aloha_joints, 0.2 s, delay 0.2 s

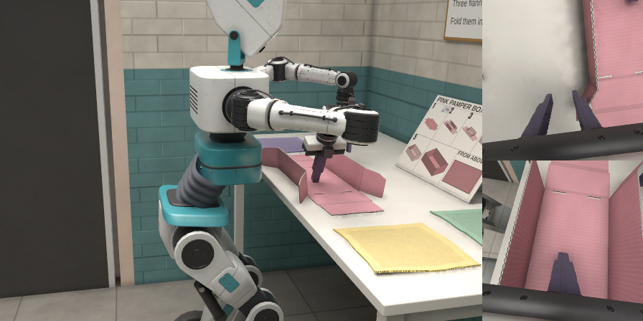R joints 88 45 -96 129 88 -60 -7, 333 -42 19, 0 43 -90, 100 0 0, 0. L joints 100 31 -99 87 99 -87 -35, 510 150 61, 0 0 -100, -100 -1 0, 43. Torso joints 264. Base. Camera -284 -1582 536, 22 94 -27, 97 -23 1
[1.747, 0.539, -1.732, 1.513, 1.731, -1.512, -0.607, 0.33, 1.544, 0.790, -1.679, 2.250, 1.530, -1.045, -0.120, 0.00, 0.264, 0.000, 0.000, 0.000]

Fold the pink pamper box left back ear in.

[1.693, 0.533, -1.751, 1.518, 1.680, -1.463, -0.595, 0.22, 1.535, 0.785, -1.688, 2.243, 1.515, -1.040, -0.119, 0.00, 0.264, 0.000, 0.000, 0.000]
